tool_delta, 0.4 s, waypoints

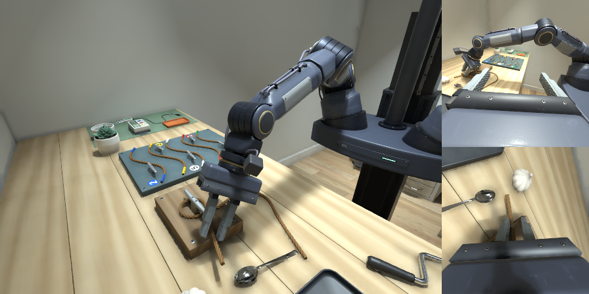R -25 332 314, -35 83 -44, -89 -44 -13, 24. L 386 149 355, -74 7 67, 67 -2 74, 110. Camera 1186, -1 44 90, 100 3 0

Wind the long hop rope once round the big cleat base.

R505505479500500500540 L500500500500500500500
